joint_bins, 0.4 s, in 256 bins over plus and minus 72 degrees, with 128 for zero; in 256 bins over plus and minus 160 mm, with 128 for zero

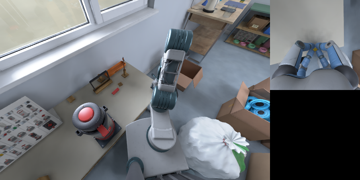R joints 10 11 29 138 0 12 93, 464 -117 19, 0 0 -100, -40 -92 0, 11, tips 0 -13 157, 14 0 157, 0 17 157, -15 0 157. Torso joints 590. Base. Camera 9 153 788, 53 -8 -84, -14 -99 0

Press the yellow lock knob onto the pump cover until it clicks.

128 128 125 129 128 130 128 0 128 127 129 128 128 128 128 128 128 128 128 128 128 128 128 128
